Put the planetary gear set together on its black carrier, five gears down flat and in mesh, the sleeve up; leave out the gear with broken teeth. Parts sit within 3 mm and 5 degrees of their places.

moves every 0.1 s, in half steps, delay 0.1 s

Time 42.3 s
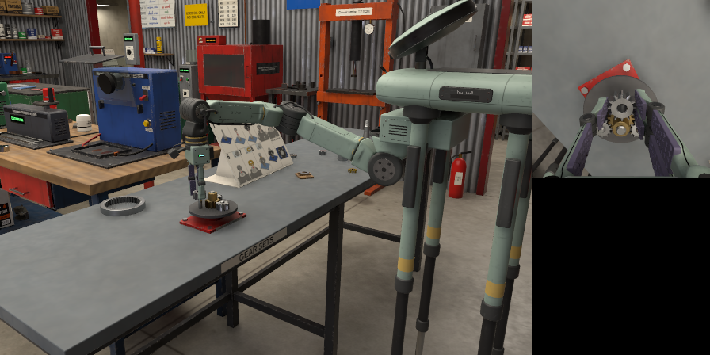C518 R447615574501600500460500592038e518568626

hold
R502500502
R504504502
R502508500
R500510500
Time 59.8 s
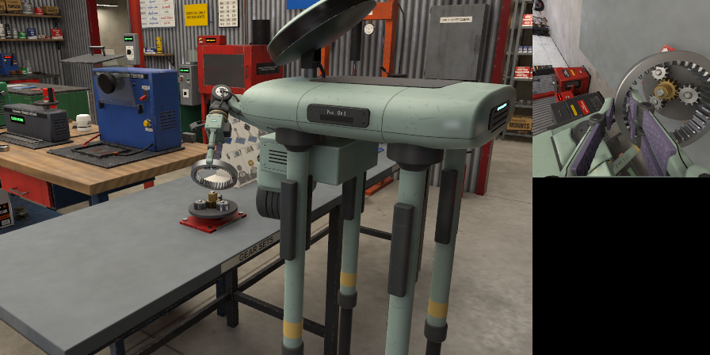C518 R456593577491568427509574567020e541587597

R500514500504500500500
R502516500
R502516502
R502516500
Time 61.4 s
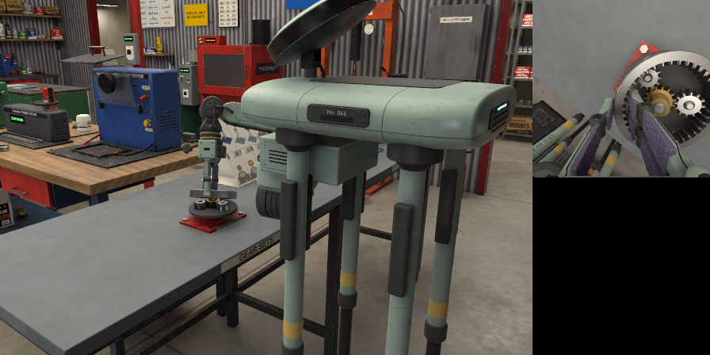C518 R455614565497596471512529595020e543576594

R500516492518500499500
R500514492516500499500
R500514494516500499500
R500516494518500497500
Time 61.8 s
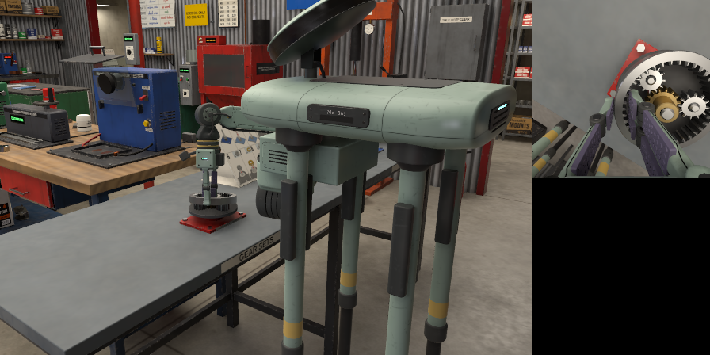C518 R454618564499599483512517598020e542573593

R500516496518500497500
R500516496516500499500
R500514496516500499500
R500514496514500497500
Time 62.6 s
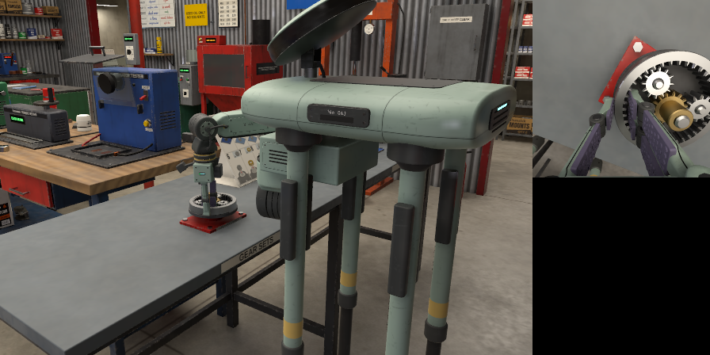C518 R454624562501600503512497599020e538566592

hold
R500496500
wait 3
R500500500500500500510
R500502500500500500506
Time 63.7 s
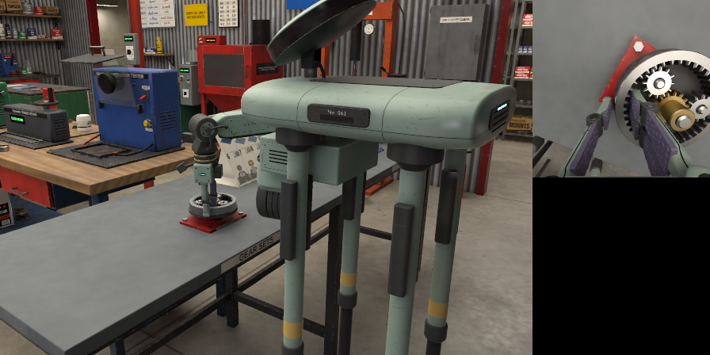C518 R454625562501600504512496599026e538565592

R500498500
R500488498
R500472498500500500514
R500454500
R498436500500500500540
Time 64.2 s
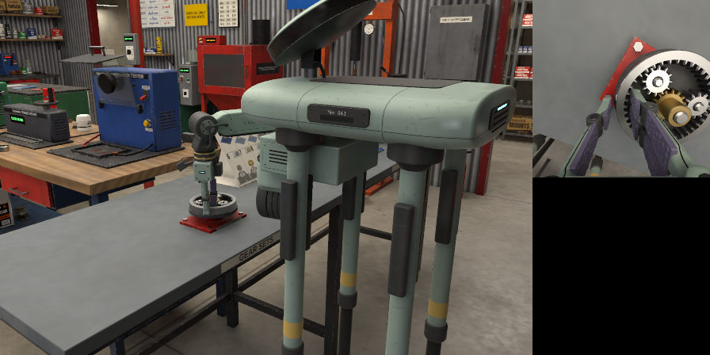C518 R454622562501600504512496599026e538564591

R498420504500500500540
R499408512498500500540
R498412532496500500534
R497426552494500500500
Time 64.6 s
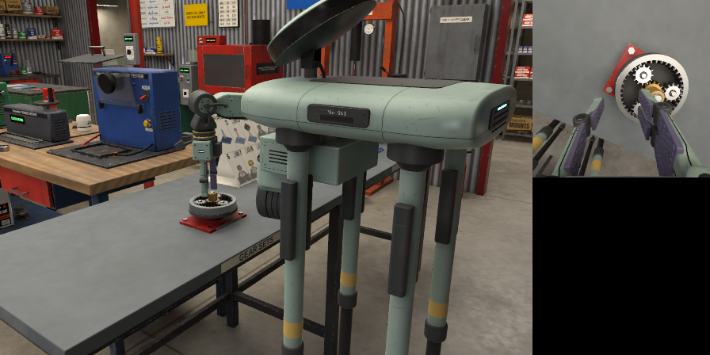C518 R454605563500600504512496599055e538559589

R497448552
R496470538498500500500
R497484522
hold
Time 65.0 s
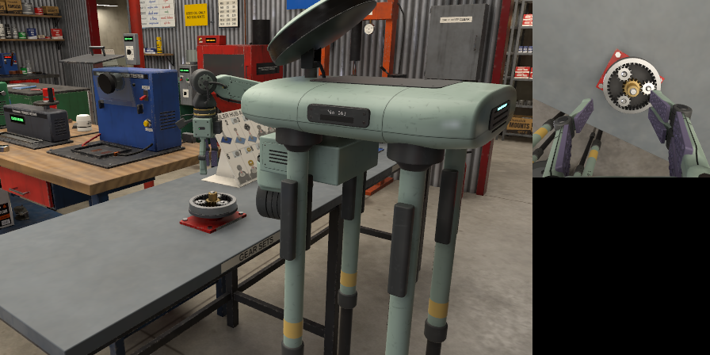C518 R453593573500600500512500599080e538559588

R500500502500500500500
hold
hold
hold
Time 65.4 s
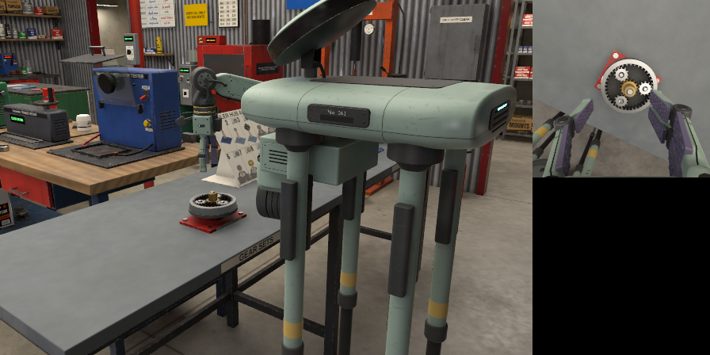C518 R453593573500600500512500599080e538559588

hold
hold
hold
hold
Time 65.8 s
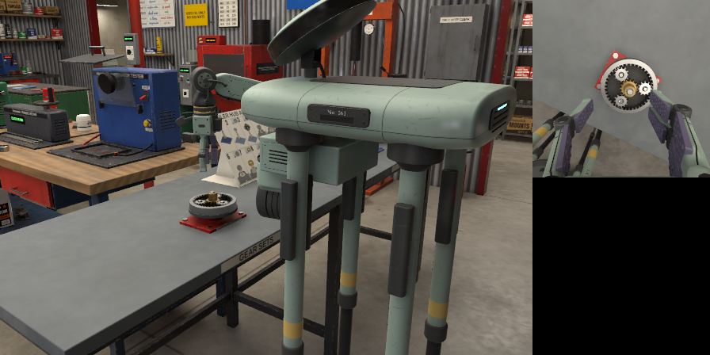C518 R453593573500600500512500599080e538559588

done
